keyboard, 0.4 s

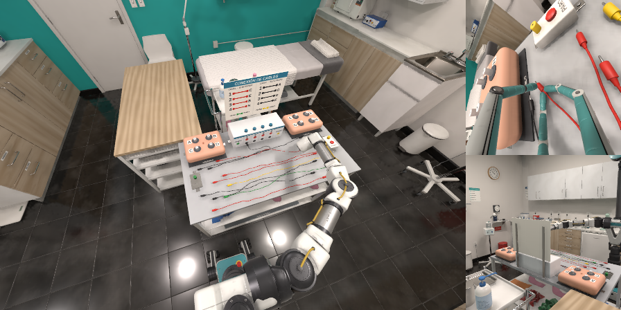R 571 955 749, 47 64 60, -39 76 -51, 13, tips 0 -22 200, 7 4 201, -8 4 201. Base. Camera 969, 0 84 55, 100 1 0

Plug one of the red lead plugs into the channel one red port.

> a1 r5 x13 middle -1 1 1
